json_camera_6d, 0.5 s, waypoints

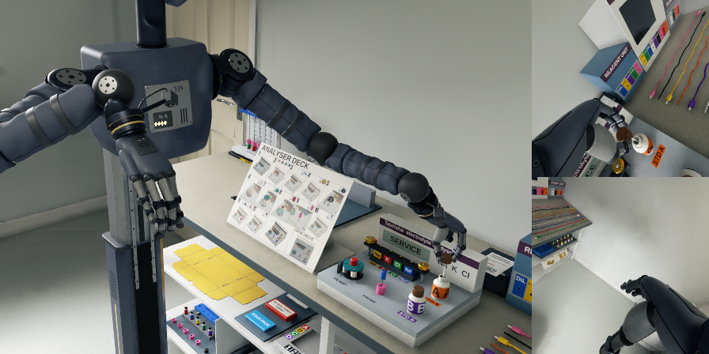R -189 58 972, -3 92 39, 66 31 -69, 96, tips 15 -12 123, 21 106 124, 4 106 125, -13 107 122, -28 104 102. L 463 203 1421, 1 93 38, -98 8 -18, 18, tips 15 -29 124, 24 -62 126, 6 -62 125, -10 -43 56, -22 -41 51. Base. Camera 894, 3 -92 -39
{"right": {"position": [-0.189, 0.058, 0.972], "rotation": [0.754, -0.233, 0.615, 0.657, 0.310, -0.688], "gripper": 0.096, "thumb": [0.015, -0.012, 0.123], "index": [0.021, 0.106, 0.124], "middle": [0.004, 0.106, 0.125], "ring": [-0.013, 0.107, 0.122], "little": [-0.028, 0.104, 0.102]}, "left": {"position": [0.463, 0.203, 1.421], "rotation": [0.195, 0.371, -0.908, -0.981, 0.079, -0.178], "gripper": 0.018, "thumb": [0.015, -0.029, 0.124], "index": [0.024, -0.062, 0.126], "middle": [0.006, -0.062, 0.125], "ring": [-0.010, -0.043, 0.056], "little": [-0.022, -0.041, 0.051]}, "base": [0.000, 0.000, 0.000]}

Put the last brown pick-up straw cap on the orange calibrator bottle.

{"right": {"position": [-0.188, 0.059, 0.972], "rotation": [0.754, -0.233, 0.615, 0.657, 0.309, -0.688], "gripper": 0.096, "thumb": [0.015, -0.012, 0.123], "index": [0.021, 0.106, 0.124], "middle": [0.004, 0.106, 0.125], "ring": [-0.013, 0.107, 0.122], "little": [-0.028, 0.104, 0.102]}, "left": {"position": [0.462, 0.237, 1.435], "rotation": [0.194, 0.373, -0.907, -0.981, 0.078, -0.178], "gripper": 0.004, "thumb": [0.016, -0.044, 0.120], "index": [0.023, -0.052, 0.123], "middle": [0.006, -0.055, 0.122], "ring": [-0.010, -0.043, 0.056], "little": [-0.021, -0.041, 0.051]}, "base": [0.000, 0.000, 0.000]}
